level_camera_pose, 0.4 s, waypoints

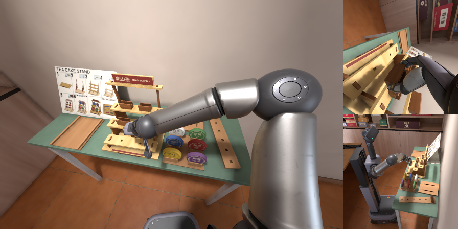R -151 417 300, 8 87 49, -99 1 14, 54, tips 12 8 104, 20 74 105, 5 75 105, -9 36 47. Base. Head -5 45. Camera 559, 0 71 71, 100 0 0
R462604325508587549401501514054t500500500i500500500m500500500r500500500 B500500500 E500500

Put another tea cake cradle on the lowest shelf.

R438612329508587549401500517039t504538489i499478498m499479496r500500501 B500499500
